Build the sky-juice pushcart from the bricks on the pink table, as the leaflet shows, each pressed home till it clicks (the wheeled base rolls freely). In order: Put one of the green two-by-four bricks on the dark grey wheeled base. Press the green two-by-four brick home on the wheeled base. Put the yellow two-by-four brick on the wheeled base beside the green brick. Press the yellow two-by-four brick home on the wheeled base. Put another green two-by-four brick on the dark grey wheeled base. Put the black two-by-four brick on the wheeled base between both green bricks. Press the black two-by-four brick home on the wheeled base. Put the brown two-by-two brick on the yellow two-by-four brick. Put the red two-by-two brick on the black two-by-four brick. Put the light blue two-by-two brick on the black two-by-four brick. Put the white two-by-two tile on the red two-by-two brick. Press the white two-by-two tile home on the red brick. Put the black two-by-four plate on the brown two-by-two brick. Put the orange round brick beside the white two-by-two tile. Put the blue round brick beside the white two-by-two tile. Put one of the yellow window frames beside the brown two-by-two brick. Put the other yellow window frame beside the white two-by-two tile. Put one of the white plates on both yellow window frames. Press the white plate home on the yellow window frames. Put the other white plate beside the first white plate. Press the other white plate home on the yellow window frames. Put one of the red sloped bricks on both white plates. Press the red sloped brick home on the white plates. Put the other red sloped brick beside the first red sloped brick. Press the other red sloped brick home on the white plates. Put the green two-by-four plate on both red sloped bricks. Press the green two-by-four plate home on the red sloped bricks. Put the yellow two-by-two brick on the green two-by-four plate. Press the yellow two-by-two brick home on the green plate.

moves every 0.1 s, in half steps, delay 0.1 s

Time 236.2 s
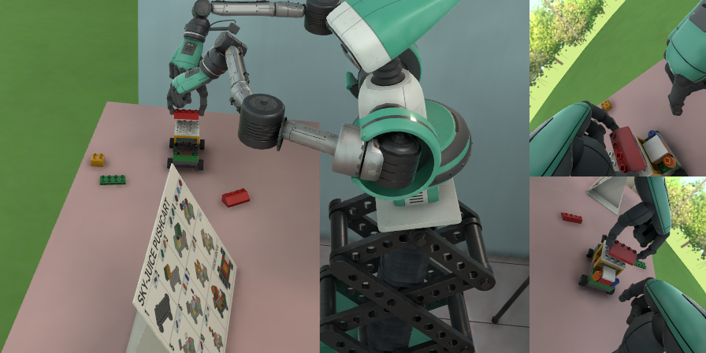C534 R471786762500600500469500405060t515496625i515598625m506543574r490540566l479539560e558736793 L471782725501600500600499502040t517491624i516418626m506455563r490457556l478458551e516735641

L506522492500496500500
L503520497
hold
L501504501
hold
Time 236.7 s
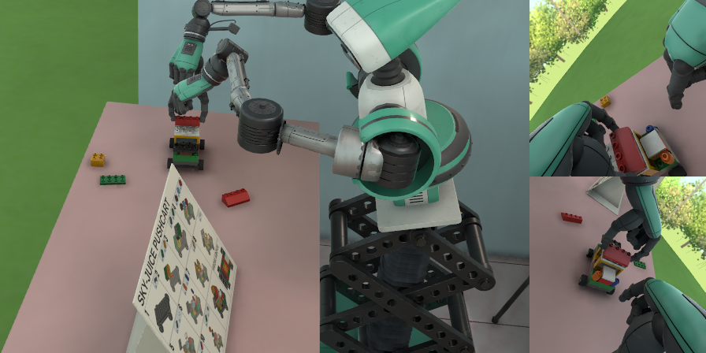C534 R471786762500600500469500405060t515496625i515598625m506543574r490540566l479539560e558736793 L472786724501600500600499504040t515491625i515418626m506455563r490457556l478458551e516737641

hold
hold
hold
Lt501483499i501517498
L500500500t500492500i500508500
L500498500t500501500i500499500
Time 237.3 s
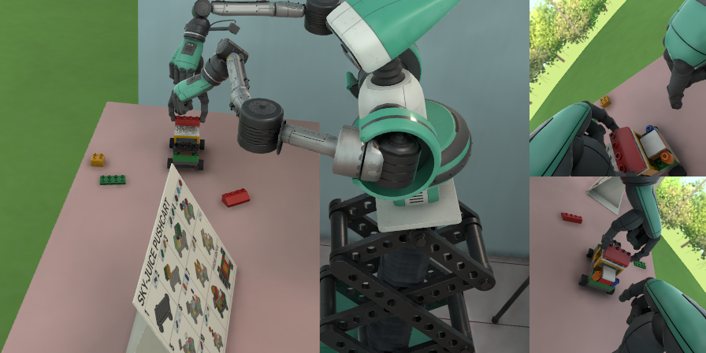C534 R471786762500600500469500405060t515496625i515598625m506543574r490540566l479539560e558736793 L472786724501600500600499504040t515491625i515418626m506455563r490457556l478458551e516737640

hold
Lt500501500i500499500
Lt500502500i500498500
Lt500503500i500497500
L501492499t500508500i500491500m500501504r500500503l500500502
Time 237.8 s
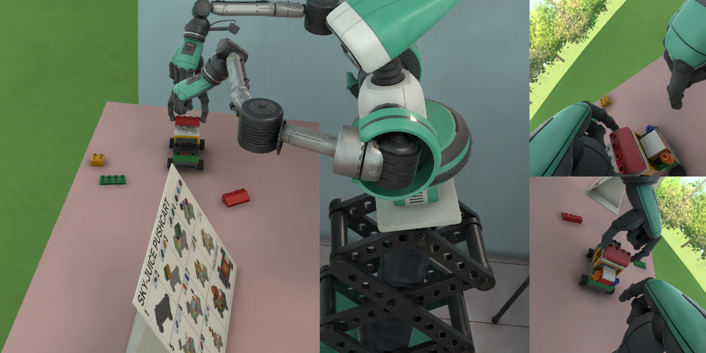C534 R471786762500600500469500405060t515496625i515598625m506543574r490540566l479539560e558736793 L472786724501600500600499504044t515494625i515415626m506455563r490457556l478458551e516737641

L501486499t500505500m500500506r500500504l501502505
L500472500m500500506r500504505l500501503e501482499
L504464502500500497500m500500506r500502505l501502505e503478500
L521466502501500486500m500501505r500500503e503482503
L542480505501500472500r500499503e504486504
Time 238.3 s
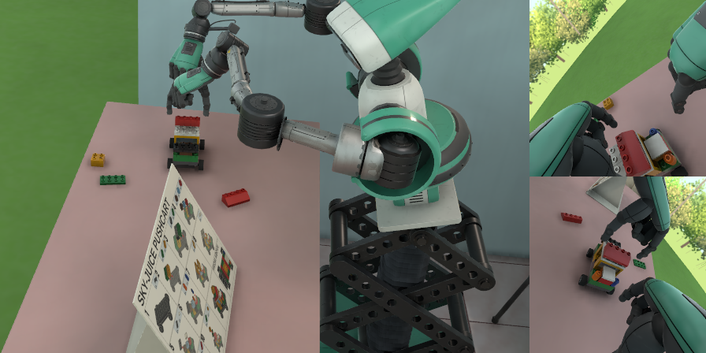C534 R471786762500600500469500405060t515496625i515598625m506543574r490540566l479539560e558736793 L473780724502600500600497504053t515500625i515407626m506456571r490460563l478460557e516734641

L552486507503502465500m500500502r500500502l500500502e502480509
L549488507502502466500m500500501e505474506
L532498503501500477500r500501501e503486506
L514508501r500501501e501492501
L506524500500500497500e499506501
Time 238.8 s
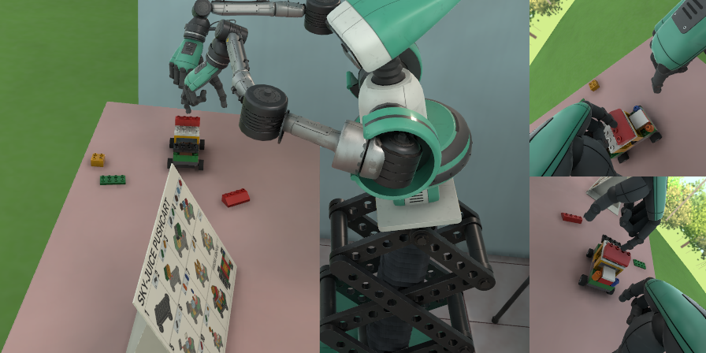C534 R471786762500600500469500405060t515496625i515598625m506543574r490540566l479539560e558736793 L484778725526597502596474504053t515500625i515407626m506456574r490460565l478461559e517729642

L503530500e499510499
L504534499
L507540499
L504538499i501499500
L504538499
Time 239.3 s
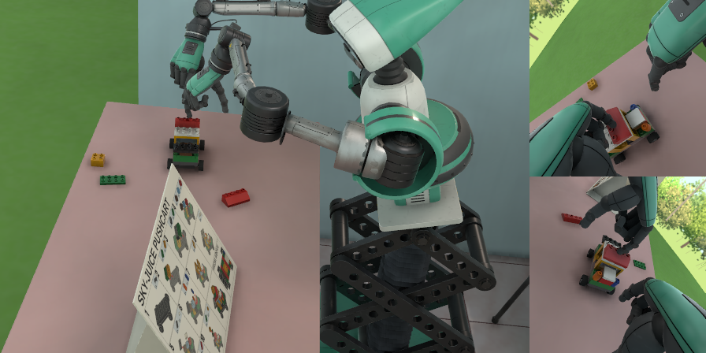C534 R472785762500600500469500405060t515496625i515598625m506543574r490540566l479539560e558736793 L485781725523597502597477504053t515500625i513406625m506456574r490460566l478461559e517730641

Li503500501
L501534499
R496504501 L494504503499500499500i504500501
hold
L496504501502500496500
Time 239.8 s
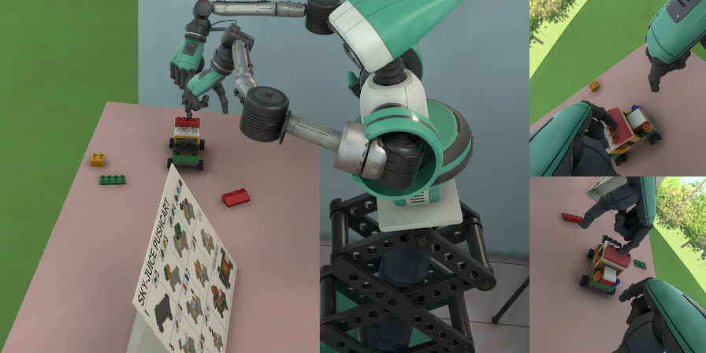C534 R472786762500600500469500405060t515496625i515598625m506543574r490540566l479539560e558736793 L484781726519598501598481504053t515500625i516407626m506456574r490460566l478461559e517730641

Li500499500
hold
hold
hold
R499500501 L500492500i499499500
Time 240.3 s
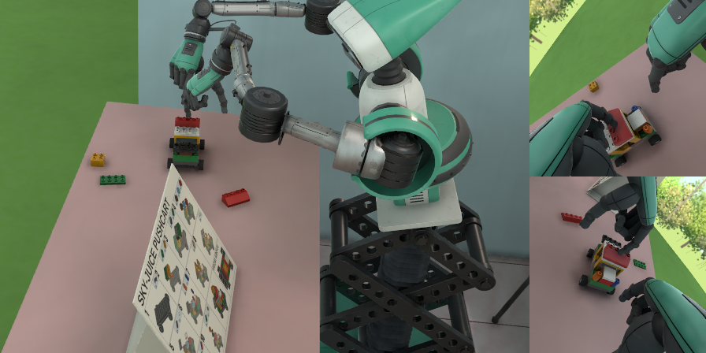C534 R471786762500600500469500405060t515496625i515598625m506543574r490540566l479539560e558736793 L484781726520598502598480504053t515500625i516407626m506456574r490460566l478461559e516730641

L501482499
L500474497
R501496499 L503472489500502500500i500501500
R505494490500502500500 L509456465500510503500
R510490478500506500500 L517438441500516506500
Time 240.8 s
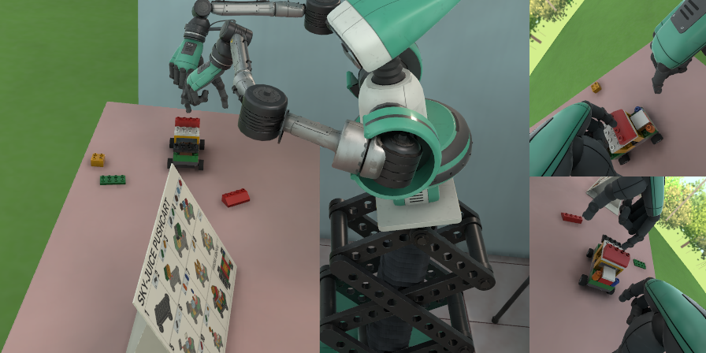C534 R471786762500600500469500405060t515496625i515598625m506543574r490540566l479539560e558736793 L484776724521598502598479503053t515500625i515406626m506456574r490460566l478461559e516729640

R516480461500510500500 L521428422500518508500e489462407
R522472447500512500500 L524430413498520507500e495462402
R532468425500518500500 L526432409498522507500
R540472407500522500500 L526436409500522506500
R543476396500524500500 L527436408501522507500
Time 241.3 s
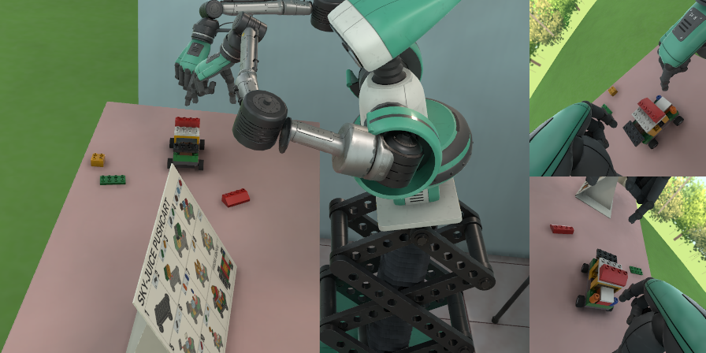C534 R477780749500600500458500409060t515496625i515598625m506543574r490540566l479539560e562734795 L489759704514599499598486486053t515500625i515407626m506456574r490460566l478461559e514721619

R546486393500524500500 L527436408501522507500
R545496392500524500500e504488502 L527438408501522507500
R546502393499524501500 L526440406501522507500e531490404
R546508393497524500500 L526442404501524507500
R546512393499526499500 L527444405501524507500
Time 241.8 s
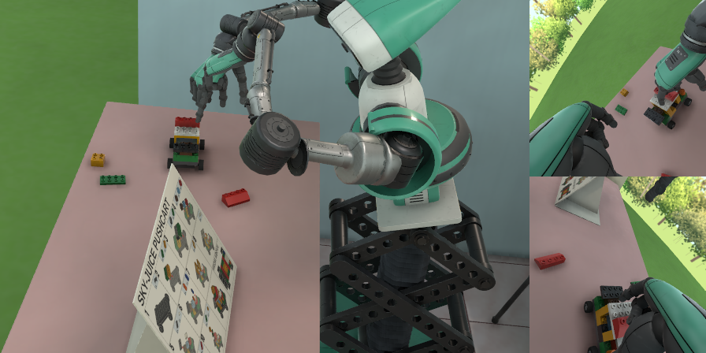C534 R488778722500600501441500420060t515496625i515598625m506543574r490540566l479539560e565732796 L495744681507600499594493468053t515500625i515407626m506456574r490460566l478461559e519718594

R543518393499526499500 L525456418501520504500
R542522394500524500500 L519466434501516504500
R543532399500524500500e435488462 L512476454500512503500
R543540402500524500500e429488454 L507484469500508503500
R540550404499524501500 L505492485500506500500
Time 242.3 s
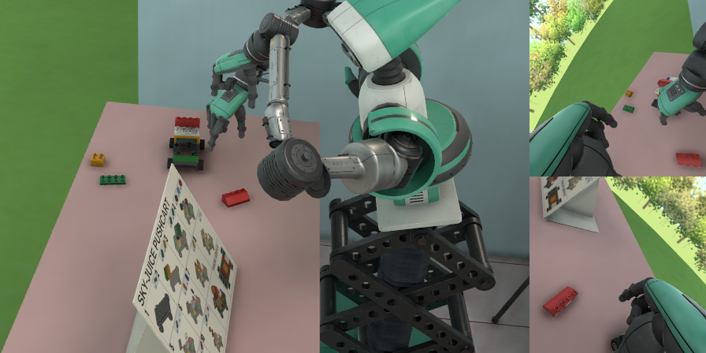C534 R499784696500600501425501434060t515496625i515598625m506543574r490540566l479539560e554730790 L499734664502600500589498454053t515500625i515407626m506456574r490460566l478461559e528720575

R537556410497522500500
R529556431497518500500
R519548456499512501500
R510536478 L500500500
R505526490500504500500
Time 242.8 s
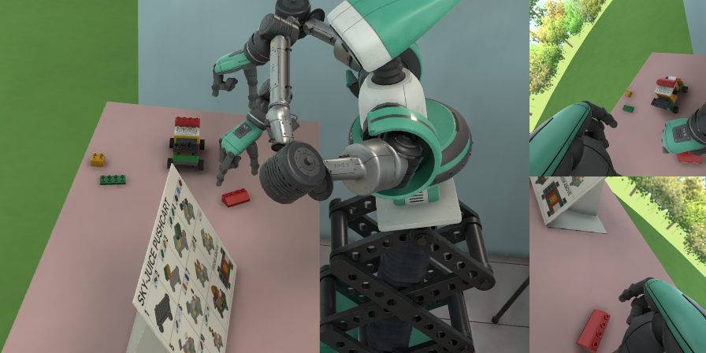C534 R506797678500600500416500445060t515496625i515598625m506543574r490540566l479539560e537733776 L500734663502600500588498452053t515500625i515407626m506456574r490460566l478461559e529720573

R503516497
R501510499
hold
hold
hold
R500512503t501503500i500495500e500500500
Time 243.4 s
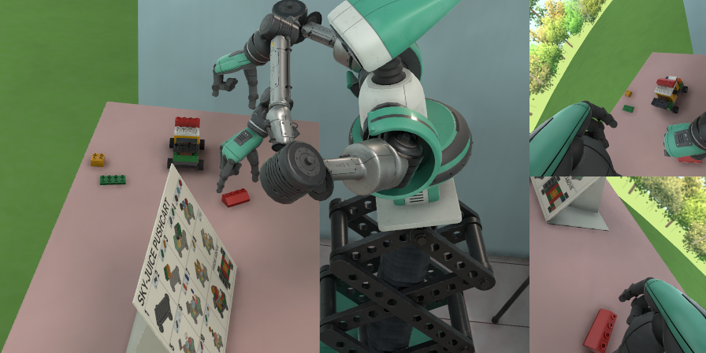C534 R506800677500600500415500447060t515496625i515598625m506543574r490540566l479539560e535736774 L500734663502600500588498452053t515500625i515407626m506456574r490460566l478461559e529720573

R498526504e499508499
R499534501500502500500t500503500i500495500e497516500
R499532501t500503500i500495500e497518497
R500526500t500503500i500495500e499514499
R500520500i500495500e499510499
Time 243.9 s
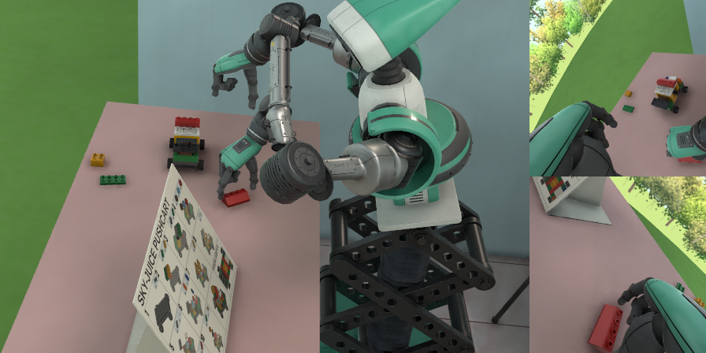C534 R506807678500600500415500447051t515500625i515590625m506543574r490540566l479539560e535738774 L500734663502600500588498452053t515500625i515407626m506456574r490460566l478461559e529720573

Rt500503500i500495500
R500504500i500495500
Rt500503500i500495500
Ri500495500
Rt500503500i500495500
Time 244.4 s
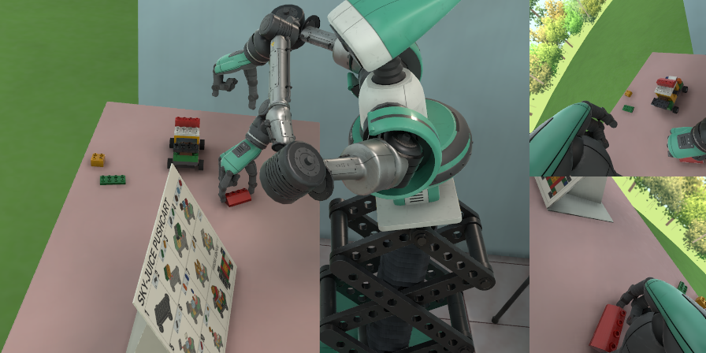C534 R506809678500600500415500447044t515504625i515583625m506543574r490540566l479539560e534739773 L500734663502600500588498452053t515500625i515407626m506456574r490460566l478461559e529720573

Ri500495500
hold
R501494501t500509500i501490499m500500498r500500498l500500498
R501482501t500517500i501485498m500500497r500500497
R497468503t500518500i501484498m500500497l501500497
R493454507500504500500t501519499i501483498m500500497r500500497
R482444519500508500500m500500497r500500497l501500497
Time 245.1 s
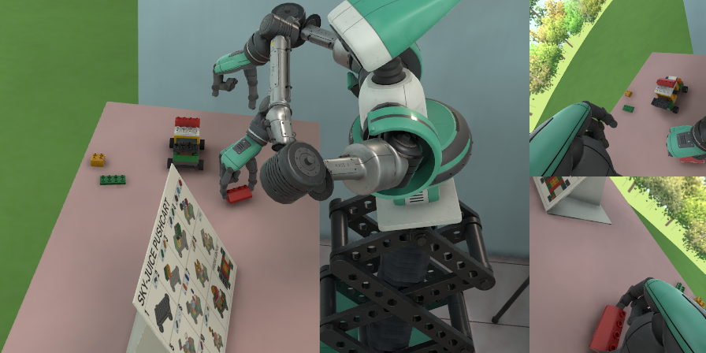C534 R506806678500600500415500447040t515506625i515579625m506543571r490540563l479539557e535738774 L500734663502600500588498452053t515500625i515407626m506456574r490460566l478461559e529720573

R469436537500514500500i502482497m500500497
R453434556500520500500t501517499m500500497r500500497l500500498e534464534
R442436569501526499500m500500497l500500498e535466533
R435440578501528499500e537472531
R431444579501528499500m500500497r500501498l500501498
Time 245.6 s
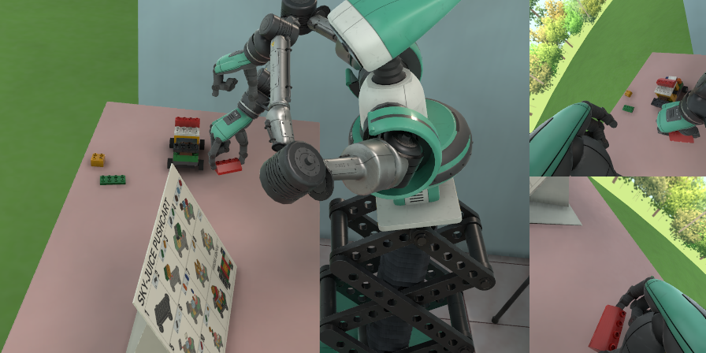C534 R497791688500600500409500460040t515506625i515579625m506544566r490540559l479539554e541730780 L500734663502600500588498452053t515500625i515407626m506456574r490460566l478461559e529720573

R430446580503528500500
R431448582503530500500
R432454580501530501500i501483497m500501499r500501499l500501499
R436464575500528500500
R449480560501522499500e504492502
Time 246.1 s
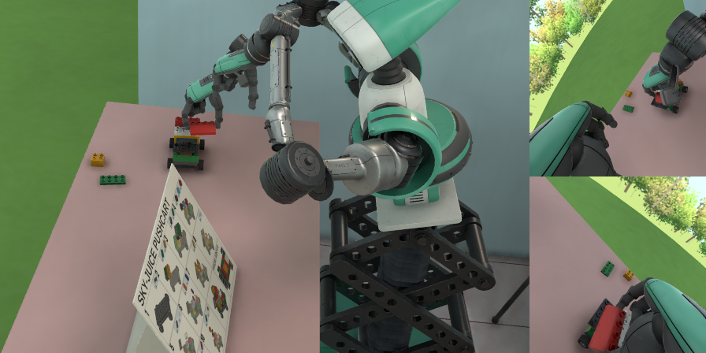C534 R479777709501600501401501484040t515506625i515579625m506544563r490541557l478541552e548727786 L500734663502600500588498452053t515500625i515407626m506456574r490460566l478461559e529720573

R467496538501514501500r499501499l500501499e500492497
R484510518501508501500
R494516508
R497516503
R499512501
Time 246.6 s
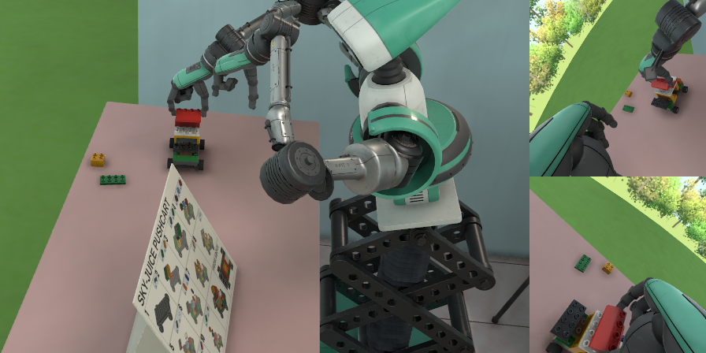C534 R472777718501600501400501496041t515506625i515579625m506544563r490542556l478542551e549726786 L500734663502600500588498452053t515500625i515407626m506456574r490460566l478461559e529720573

R500506500
hold
hold
hold
R500502497499502501500
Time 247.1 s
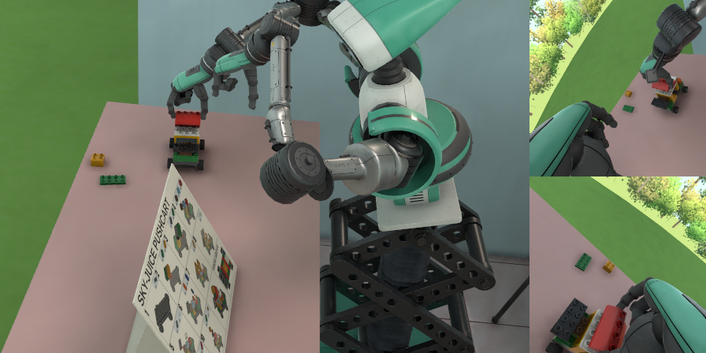C534 R471778718501600501400501496041t515506625i515579625m506544563r489542556l478542551e549727786 L500734663502600500588498452053t515500625i515407626m506456574r490460566l478461559e529720573

R499506493t499518499r500501500
R500518494499502501500
R500526497
R501526501
R500514503
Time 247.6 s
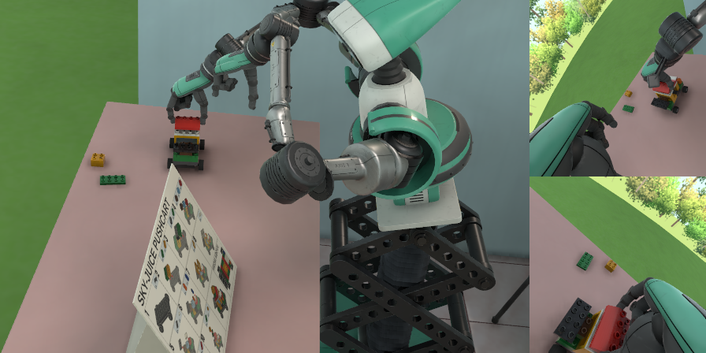C534 R471782717500600500400500497041t514506625i515579625m506545563r490543556l478542551e548728786 L500734662502600500588498452053t515500625i515407626m506456574r490460566l478461559e529720573

R500508503
R501506501
hold
hold
hold
R500500500t501512500i502488499
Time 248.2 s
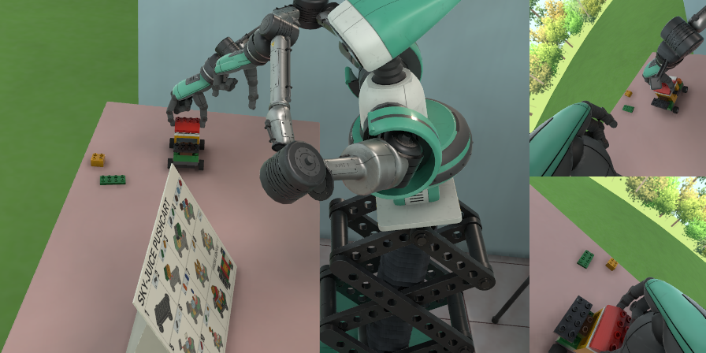C534 R471784717500600500400500497041t514506625i514579625m506545563r490543556l478542551e548729786 L500734663502600500588498452053t515500625i515407626m506456574r490460566l478461559e529720573

R500498500t500504500i500496500
Rt500499500i500501500
Rt500499500i500501500
Rt500498500i500502500
R500498500t500498500i500502500
R500494500t500494500i500508500m500499502r500499502l500499501
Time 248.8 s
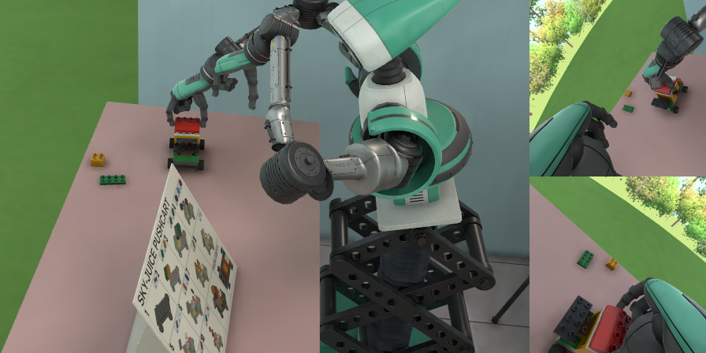C534 R471784718500600500400500497044t514504625i515582625m506545563r490543556l478542551e548729786 L500734663502600500588498452053t515500625i515407626m506456574r490460566l478461559e529720573

R500486500t500494500i500511500m500499506r500498503l500499503
R500474500t500496500r501497505l501498506
R506466500500500497500t501500500m500500506r500499506l501499504
R524468500501500486500t501503500m500500506
R543478499501502472500r500500504l500500502
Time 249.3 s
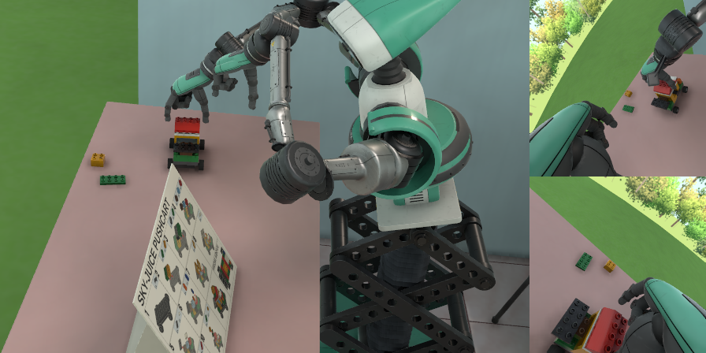C534 R472779718502600500400502497055t515498625i515593625m506543570r490540562l478540556e549727786 L500734663502600500588498452053t515500625i515407626m506456574r490460566l478461559e529720573

R555484498500502465500r500500502e497482494
R552488498500500465500r500500502e497480494
R534496499500500476500l500500501e496492496
R516512499e496504498
R506524500l501500501e499508501 Le506494500
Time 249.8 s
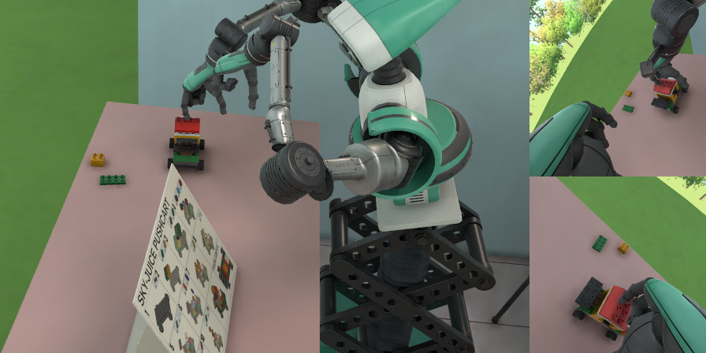C534 R483776717525597500403525497053t515501625i515593625m506543574r490541565l478540558e548724785 L500734662502600500588498452053t515500625i515407626m506456574r490460566l478461559e529721573

R504530499
R508532500i501501500
R510540502l500499501
R506540503
R506538503
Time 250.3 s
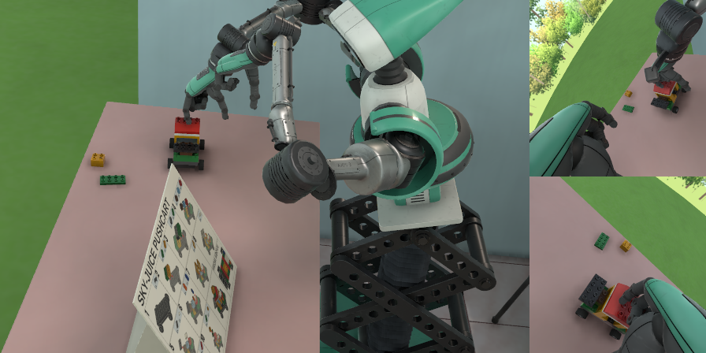C534 R484779717522597500403522498053t515501625i514594625m506543574r490541566l479540559e549726786 L501734662502600500588499452053t515500625i515407626m506456574r490460566l478461559e530720573

hold
R507534505i503502501
R503520503
R500504503
R497490503
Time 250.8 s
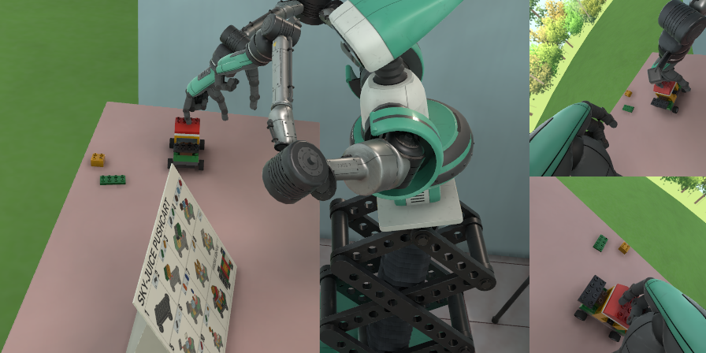C534 R484779717520598500402520498052t515501625i514593625m506543574r490541566l478539559e549726786 L500734662502600500588499452053t515500625i515407626m506456574r490460566l478461559e530720573

R497478503
R499476501
Ri499500500
Ri499499500
hold
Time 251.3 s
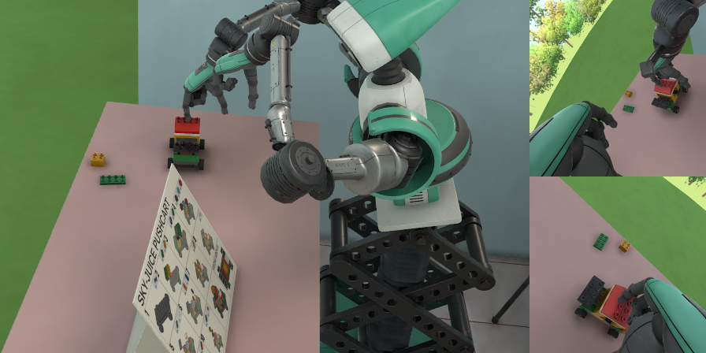C534 R484776717526597500403526498053t515501625i516594626m506543574r490541566l478539559e548725785 L500734663502600500588498452053t515500625i515407626m506456574r490460566l478461559e530720573

hold
hold
R500492500
R500486500
R500488500
